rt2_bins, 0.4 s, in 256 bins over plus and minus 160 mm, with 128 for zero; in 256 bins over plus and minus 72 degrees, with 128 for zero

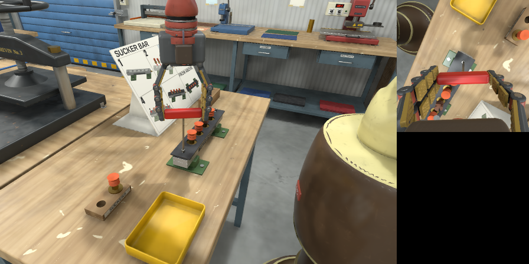R 520 58 180, -1 0 -100, 92 39 -1, 89. Camera 368 554 445, 19 -83 -53, -97 -24 2

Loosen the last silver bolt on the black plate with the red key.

0 129 128 129 127 128 217 108
